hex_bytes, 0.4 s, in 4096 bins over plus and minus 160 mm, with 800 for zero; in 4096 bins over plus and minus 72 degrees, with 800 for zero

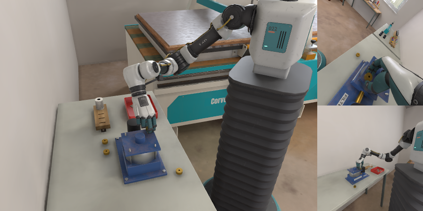R -44 613 810, 0 100 1, 39 1 -92, 18, tips 13 30 124, 24 64 125, 6 63 125, -10 41 64, -21 39 59. Base. Camera 754, 0 53 85, 100 1 0

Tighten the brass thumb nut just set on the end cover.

80D803801800807CA4FA980C85C7C87F07AB7E17F57C67E18017FF7E080780D7E2800800800
